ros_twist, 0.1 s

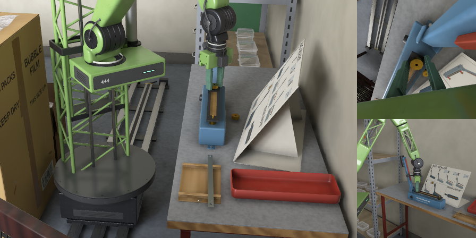R 619 141 83, -1 0 -100, -5 100 0, 36. Base. Camera 1802 -841 757, -72 51 -46, 57 82 2

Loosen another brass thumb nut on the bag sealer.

twist: {linear: {x: 0.000, y: 0.000, z: 0.000}, angular: {x: 0.00, y: 0.00, z: 0.00}}
gripper: {position: 0.015}
cmd_vel: {linear: {x: 0.000, y: 0.000}, angular: {z: 0.00}}
